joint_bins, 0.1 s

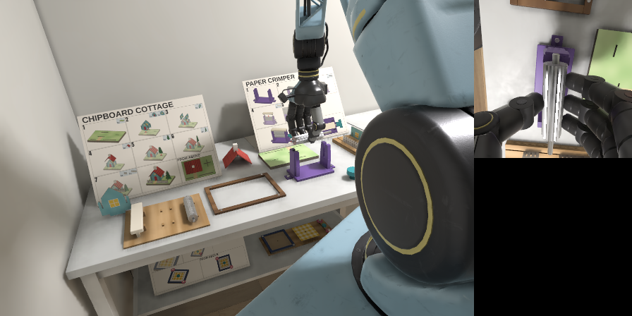R joints 35 39 -11 100 11 42 -31, 554 -467 144, -1 1 -100, 94 -35 -1, 21, tips 0 -22 175, 30 22 178, 0 22 178, -30 22 178. Torso joints 534. Camera 26 262 513, 70 -56 -44, -66 -74 -10

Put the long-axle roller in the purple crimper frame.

127 129 127 128 129 127 131 10 128 128 128 128 128 128 128 128 128 128 128 128 128
